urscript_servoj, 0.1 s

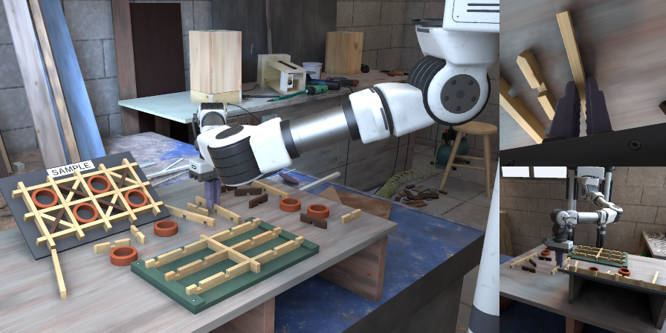R joints -32 70 88 86 111 90 -35, 787 -121 22, 0 0 -100, -32 -95 0, 8. Torso joints 659. Base. Camera 91 888 515, 48 -82 -31, -86 -51 1
servoj([-0.5590, 1.2148, 1.5363, 1.5008, 1.9321, 1.5755, -0.6072])
rq_move(237)
set_torso([0.659])
set_base([0.000, 0.000, 0.0000])

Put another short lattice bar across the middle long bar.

servoj([-0.5645, 1.2371, 1.5189, 1.5249, 1.9107, 1.6012, -0.6187])
rq_move(255)
